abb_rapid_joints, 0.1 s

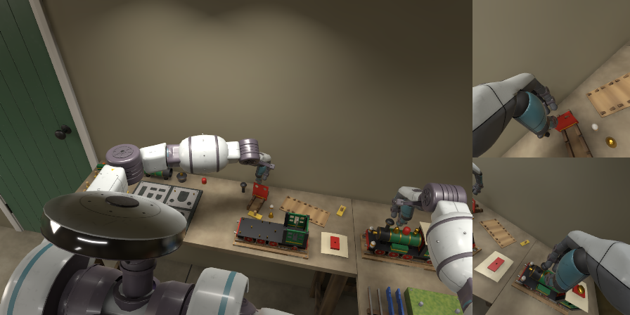R joints 70 101 -41 100 97 -54 2, 600 -682 256, 0 0 -100, 100 1 0, 13, tips 22 41 153, 34 75 155, 9 74 154. L joints 113 11 -90 82 55 -71 64, 828 -182 124, -2 1 -100, -98 22 2, 13, tips 21 -42 153, 34 -74 154, 9 -75 154. Torso joints 443. Base. Camera -211 -284 1115, 75 15 -64, 21 -98 1
T_ROB_R: MoveAbsJ [70.0,101.4,-41.3,99.8,97.4,-53.9,1.9], vmax, fine, tool0;
T_ROB_R: g_MoveTo 12.8;
T_ROB_R: Set_thumb [21.5,41.3,152.8];
T_ROB_R: Set_index [33.9,74.6,154.7];
T_ROB_R: Set_middle [9.3,74.4,154.5];
T_ROB_L: MoveAbsJ [112.8,11.0,-90.0,81.8,54.5,-71.2,63.8], vmax, fine, tool0;
T_ROB_L: g_MoveTo 12.6;
T_ROB_L: Set_thumb [21.1,-41.7,152.7];
T_ROB_L: Set_index [33.9,-74.5,154.2];
T_ROB_L: Set_middle [8.8,-74.9,154.1];
Set_torso [442.8];
Set_base [0.0,0.0,0.0];

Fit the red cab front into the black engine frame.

T_ROB_R: MoveAbsJ [70.0,101.4,-41.3,99.7,97.4,-53.9,1.9], vmax, fine, tool0;
T_ROB_R: Set_thumb [20.8,41.0,152.9];
T_ROB_R: Set_index [33.9,74.2,154.7];
T_ROB_L: MoveAbsJ [111.5,11.0,-90.6,82.0,52.4,-70.6,65.3], vmax, fine, tool0;
T_ROB_L: g_MoveTo 12.9;
T_ROB_L: Set_thumb [21.1,-41.4,152.7];
T_ROB_L: Set_index [33.9,-73.7,154.2];
